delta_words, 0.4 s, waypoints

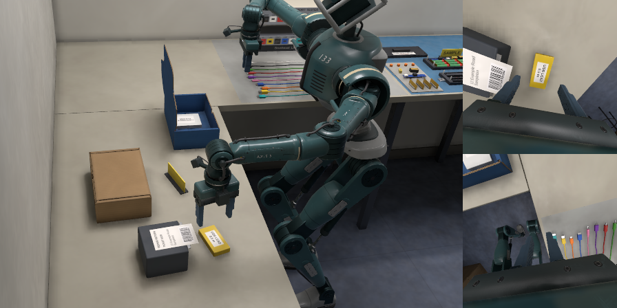R 137 943 1884, 0 100 0, -20 0 98, 26. L 40 1008 1107, 1 100 0, 88 -1 47, 77. Base. Camera 1105, 5 58 81, 100 -8 0

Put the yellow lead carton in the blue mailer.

R right 0 L down 16 away 1 tipaway 0 close 12 B500500500
